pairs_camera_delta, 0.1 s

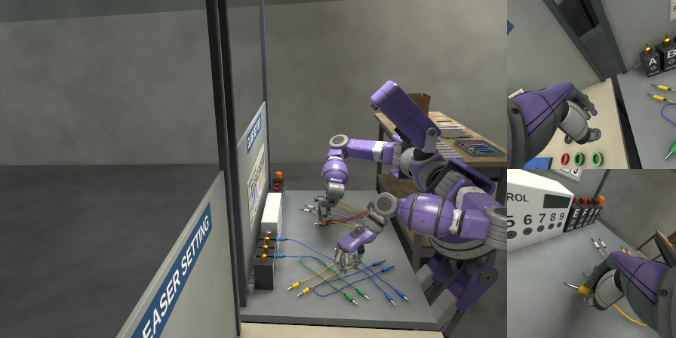R 327 247 1833, 0 95 31, -8 -31 95, 9, tips 15 33 124, 24 57 125, 6 57 125, -10 41 58. L 293 298 1188, 5 95 32, 97 -12 21, 26, tips 15 -26 124, 23 -67 126, 6 -67 125, -10 -41 66. Base. Camera 899, -5 -95 -32

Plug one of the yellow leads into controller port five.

R: position x=-28 y=-21 z=-6 rotation rx=-0.3 ry=+3.7 rz=+0.1 grip=-9 thumb thumb_x=+1 thumb_y=+14 thumb_z=-5 index index_x=-1 index_y=-8 index_z=-3 middle middle_x=+0 middle_y=-5 middle_z=-2 ring ring_x=+0 ring_y=+1 ring_z=-2 | L: position x=+0 y=+0 z=+0 grip=+1 thumb thumb_x=+0 thumb_y=+0 thumb_z=+0 index index_x=+0 index_y=+0 index_z=+0 middle middle_x=+0 middle_y=+0 middle_z=+0 ring ring_x=+0 ring_y=+0 ring_z=-1 | base forward=+0 left=+0 turn_left=+0.0
